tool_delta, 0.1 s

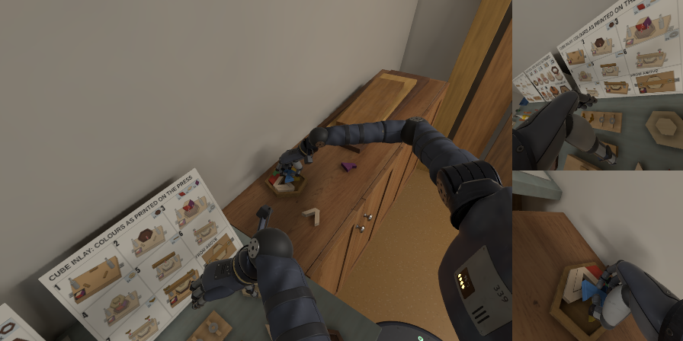R 71 779 829, -1 100 0, -95 -1 31, 4, tips 18 33 106, 19 59 108, 7 45 62, -10 43 56, -22 42 51. L -111 596 278, 0 100 0, 99 0 -10, 96, tips 15 12 123, 21 -106 124, 4 -106 125, -13 -107 122, -28 -104 102. Camera 1651, -5 66 75, 100 8 0

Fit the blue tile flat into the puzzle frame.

R501517503499499519496t500508496i501491495m500500500r500500500l501499500 L500500500
